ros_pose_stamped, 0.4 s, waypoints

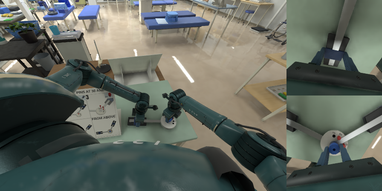R 464 76 51, 0 0 -100, 95 -31 0, 33. L 366 245 20, -8 14 -99, -86 -51 0, 57. Base. Head 31 49. Camera 96 41 646, 56 34 -75, 52 -85 0
right_pose: {position: {x: 0.4635, y: 0.0764, z: 0.0511}, orientation: {x: 0.809, y: 0.587, z: 0.000, w: 0.000}}
right_gripper: {position: 0.0328}
left_pose: {position: {x: 0.3661, y: 0.2450, z: 0.0197}, orientation: {x: -0.866, y: 0.494, z: 0.070, w: 0.040}}
left_gripper: {position: 0.0569}
base: {forward: 0.0000, left: 0.0000, turn_left: 0.000}
head: {pan: 0.548, tilt: 0.850}

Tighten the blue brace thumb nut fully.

right_pose: {position: {x: 0.4636, y: 0.0763, z: 0.0512}, orientation: {x: 0.810, y: 0.586, z: 0.000, w: 0.000}}
right_gripper: {position: 0.0482}
left_pose: {position: {x: 0.3662, y: 0.2451, z: 0.0198}, orientation: {x: -0.866, y: 0.493, z: 0.069, w: 0.041}}
left_gripper: {position: 0.0479}
base: {forward: -0.0001, left: 0.0000, turn_left: 0.000}
head: {pan: 0.547, tilt: 0.848}
